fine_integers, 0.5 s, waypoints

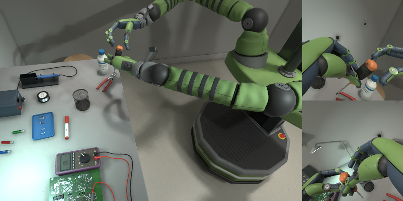R 711 -379 264, 59 74 -33, 81 -55 20, 49, tips 16 10 146, 23 74 143, 6 74 143. L 745 -343 221, -16 -81 -56, -89 36 -26, 16, tips 15 -26 147, 23 -59 144, 7 -56 144. Camera 1046 328 835, -39 -52 -76, -85 52 8
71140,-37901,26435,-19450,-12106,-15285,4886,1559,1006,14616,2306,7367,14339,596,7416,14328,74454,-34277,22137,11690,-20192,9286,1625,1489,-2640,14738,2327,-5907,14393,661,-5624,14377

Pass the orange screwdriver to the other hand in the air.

73022,-35768,25338,-19426,-12045,-15323,3306,1477,1713,14644,2304,6600,14337,593,6650,14326,74483,-34281,22110,11701,-20227,9299,116,1853,-5538,14437,2042,-4093,13678,610,-4711,13956
